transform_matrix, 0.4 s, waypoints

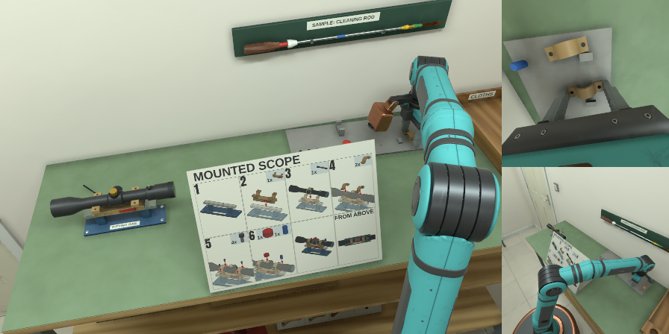R 740 -288 874, 0 0 -100, -100 -8 0, 62. Base. Camera -147 281 1757, 70 -6 -72, -15 -99 -7
matrix: 0.077 -0.997 0.004 0.740 -0.997 -0.077 0.004 -0.288 -0.004 -0.005 -1.000 0.874; gripper: 0.062
base: 0.000 0.000 0.000

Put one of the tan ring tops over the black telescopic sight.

matrix: 0.077 -0.997 0.004 0.735 -0.997 -0.077 0.004 -0.254 -0.004 -0.005 -1.000 0.902; gripper: 0.058
